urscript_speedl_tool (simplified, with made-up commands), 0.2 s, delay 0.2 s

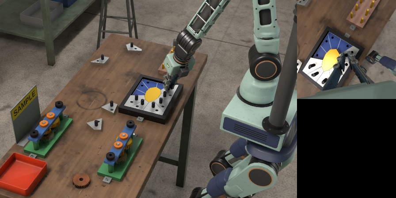R 118 1070 1460, -17 93 34, 90 1 44, 12. Base. Camera 1126, 2 62 79, 100 -3 0

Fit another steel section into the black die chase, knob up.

speedl(in_tool([-0.002, 0.002, 0.009, 0.00, 0.00, 0.00]), a=5)
rq_move(205)
set_base([0.000, 0.000, 0.00])
